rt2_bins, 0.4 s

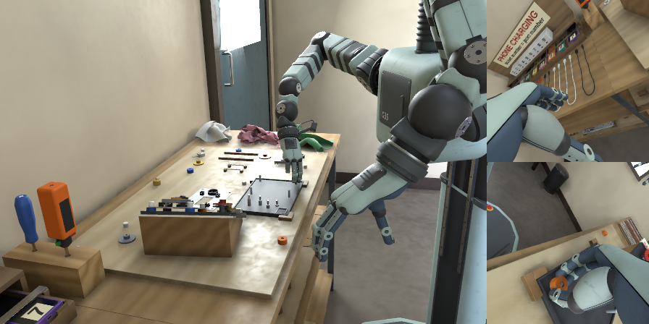R 304 -236 42, 0 -2 -100, 9 100 -2, 14, tips 13 25 104, 20 51 105, 5 52 105, -8 36 47. L 369 410 214, -1 -1 -100, -100 -1 1, 81, tips 13 10 103, 18 -89 104, 3 -89 105, -11 -90 102. Base. Camera 557 897 527, -8 -93 -35, -99 11 -6

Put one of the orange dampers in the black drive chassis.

0 128 128 123 128 128 128 255 128 128 128 128 128 128 128 128 128 128 128 128 128 128 128 128 128 128 0 128 128 128 128 128 128 128 128 128 128 128 128 128 128 128
